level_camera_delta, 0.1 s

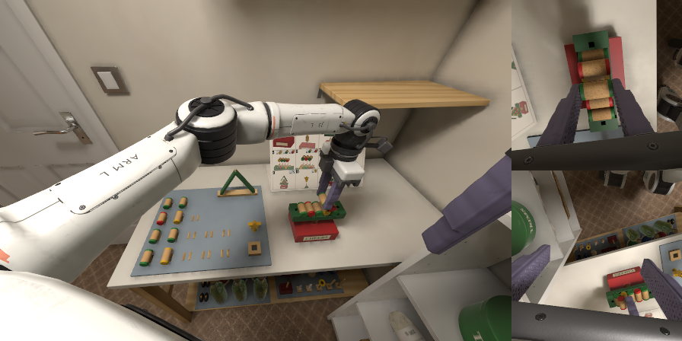R 271 186 71, 0 100 0, -94 0 35, 128. L 211 408 339, 0 100 0, 8 0 -100, 43. Base. Head 20 41. Camera 570, 0 66 76, 100 0 0

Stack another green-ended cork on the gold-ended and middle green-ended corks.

R500500500 L500502500500500500488 B500500500
